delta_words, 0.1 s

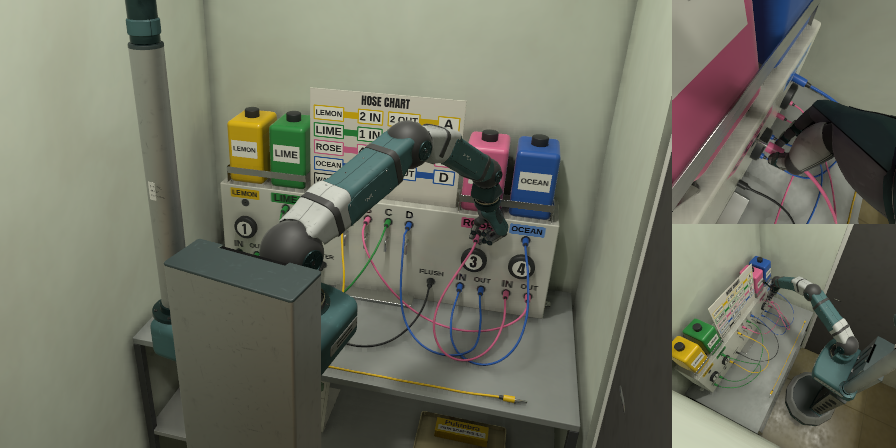R 394 823 1549, -38 82 43, 82 51 -24, 4, tips 16 31 125, 18 56 126, 7 45 62. Base. Camera 1072, 0 45 89, 100 -1 0

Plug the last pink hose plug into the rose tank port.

R right 1 up 1 away 7 ccw 1 close 4t501521493i502478490m500500500 B500500500
